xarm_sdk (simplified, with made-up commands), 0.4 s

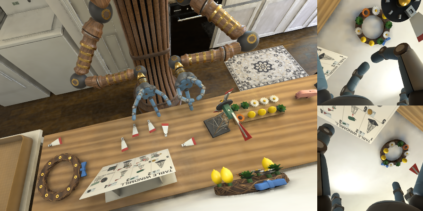R 623 -96 1029, 100 6 -3, -5 96 27, 195, tips 0 -110 179, 145 0 158, 0 109 179, -145 0 159. L 649 147 1072, 99 14 -5, -14 99 2, 13, tips 0 16 163, 146 0 157, 0 -16 163, -146 0 158. Base. Camera 989 -67 1754, -47 2 -88, 21 97 -9
right.set_servo_cartesian([623.1, -96.4, 1028.5, 97.1, 74.1, 100.0])
right.set_gripper_position(850)
right.move_thumb(0.0, -110.3, 179.0)
right.move_index(144.6, -0.1, 158.1)
right.move_middle(0.3, 109.2, 178.7)
right.move_ring(-145.0, 0.2, 158.6)
left.set_servo_cartesian([649.3, 147.0, 1072.3, 152.7, 87.0, 160.7])
left.set_gripper_position(54)
left.move_thumb(0.0, 16.2, 163.0)
left.move_index(146.4, 0.0, 157.0)
left.move_middle(-0.2, -15.9, 162.7)
left.move_ring(-145.9, 0.1, 157.6)
base.move(0.0, 0.0, 0.0)

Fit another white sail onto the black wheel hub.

right.set_servo_cartesian([627.9, -140.5, 1017.2, 112.4, 70.6, 114.6])
right.set_gripper_position(765)
right.move_thumb(0.0, -97.2, 178.6)
right.move_index(145.6, -0.1, 157.0)
right.move_middle(0.3, 96.7, 178.7)
right.move_ring(-146.2, 0.2, 157.4)
left.set_servo_cartesian([649.4, 147.5, 1072.1, 152.8, 87.0, 160.8])
left.set_gripper_position(53)
left.move_thumb(0.0, 15.5, 163.0)
left.move_index(146.5, 0.0, 156.9)
left.move_middle(-0.2, -15.8, 162.8)
left.move_ring(-145.4, 0.1, 158.3)
